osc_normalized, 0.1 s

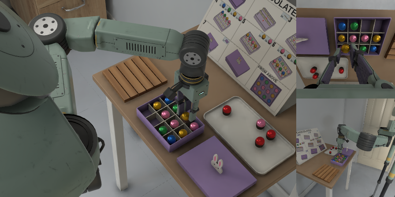R 624 89 93, 1 0 -100, -1 100 0, 25. Base. Camera 99 -472 1054, 36 53 -76, 82 -57 0

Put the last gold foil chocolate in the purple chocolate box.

[-0.091, 0.110, -0.006, 0.000, 0.000, 0.000, 0.61, 0.000, 0.000, 0.000]
